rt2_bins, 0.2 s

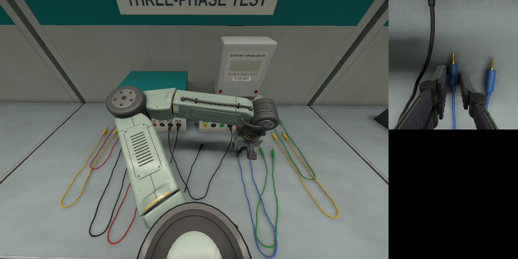R 562 -189 22, 21 -1 -98, -4 -100 0, 19. Base. Head 0 46. Camera 236 0 487, 70 0 -72, 0 -100 0

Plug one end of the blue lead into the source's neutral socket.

0 128 128 128 128 128 128 255 128 128 128 128 128
